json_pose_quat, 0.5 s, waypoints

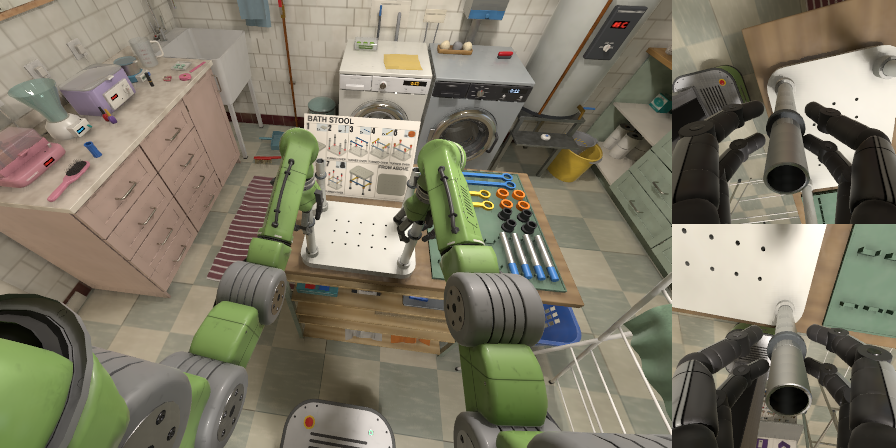R 579 -142 199, 0 0 -100, 21 -98 0, 41, tips 19 -27 147, 18 30 146, -18 25 146, -18 -24 145. L 581 157 199, 0 0 -100, 97 -24 0, 38, tips 18 27 147, 18 -27 146, -18 -27 147, -18 27 147. Base. Head 8 52. Camera 109 11 813, 61 8 -79, 14 -99 0
{"right": {"position": [0.579, -0.142, 0.199], "rotation": [0.001, 0.994, 0.107, -0.001], "gripper": 0.041, "thumb": [0.019, -0.027, 0.147], "index": [0.018, 0.030, 0.146], "middle": [-0.018, 0.025, 0.146], "ring": [-0.018, -0.024, 0.145]}, "left": {"position": [0.581, 0.157, 0.199], "rotation": [0.002, -0.787, -0.617, 0.001], "gripper": 0.038, "thumb": [0.018, 0.027, 0.147], "index": [0.018, -0.027, 0.146], "middle": [-0.018, -0.027, 0.147], "ring": [-0.018, 0.027, 0.147]}, "base": [0.000, 0.000, 0.000], "head": [0.137, 0.908]}

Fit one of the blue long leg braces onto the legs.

{"right": {"position": [0.579, -0.142, 0.247], "rotation": [0.001, 0.994, 0.108, -0.001], "gripper": 0.037, "index": [0.018, 0.027, 0.146], "middle": [-0.018, 0.026, 0.147], "ring": [-0.018, -0.026, 0.147]}, "left": {"position": [0.581, 0.157, 0.252], "thumb": [0.019, 0.027, 0.146], "index": [0.018, -0.027, 0.147], "middle": [-0.018, -0.028, 0.147]}}
